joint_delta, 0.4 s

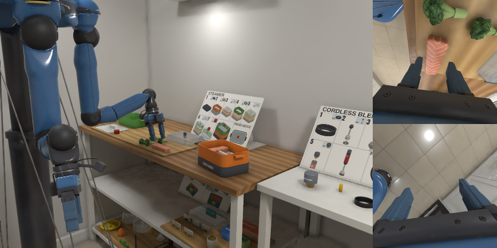R joints 57 -7 118 0 -92 105, 288 -535 84, 19 -29 -94, 27 -90 33, 94. L joints 39 -6 116 21 -107 -79, 373 357 72, 24 -25 -94, 72 70 0, 49. Torso joints 790. Base. Camera 629 -1308 530, -6 97 -22, 100 7 0

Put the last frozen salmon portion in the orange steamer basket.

R500500501500500500500 L493495486491520497507 B500500500
